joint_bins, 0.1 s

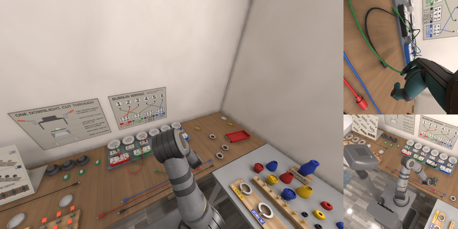R joints -19 37 -48 138 -18 -35 -6, 398 -217 59, 3 -55 -83, 100 6 0, 13, tips 14 21 90, 14 58 92, 5 36 62. Torso joints 566. Base. Camera 19 122 756, 75 -34 -57, -42 -91 0

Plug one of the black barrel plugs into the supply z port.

129 132 130 127 130 126 129 106 128 124 131 127 135 131 128 128 128 128 128 128 128
